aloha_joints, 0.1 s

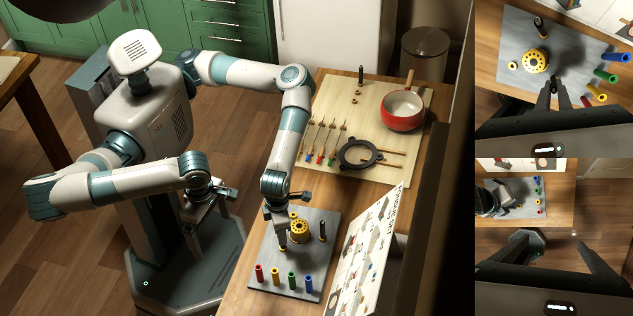R joints -24 133 42 105 130 -88 39, 502 -345 339, 0 0 -100, 0 -100 0, 128. L joints 104 -2 -105 83 -74 76 118, 575 -130 79, 0 -1 -100, 61 -79 0, 15. Torso joints 622. Base. Camera 1125 -1001 1588, -41 54 -74, 87 48 -13
[1.807, -0.032, -1.838, 1.444, -1.295, 1.328, 2.066, 0.12, -0.424, 2.327, 0.733, 1.834, 2.263, -1.540, 0.684, 1.00, 0.622, 0.000, 0.000, 0.000]

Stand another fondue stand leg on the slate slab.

[1.808, -0.034, -1.840, 1.443, -1.295, 1.331, 2.066, 0.28, -0.424, 2.327, 0.733, 1.834, 2.263, -1.540, 0.684, 1.00, 0.622, 0.000, 0.000, 0.000]
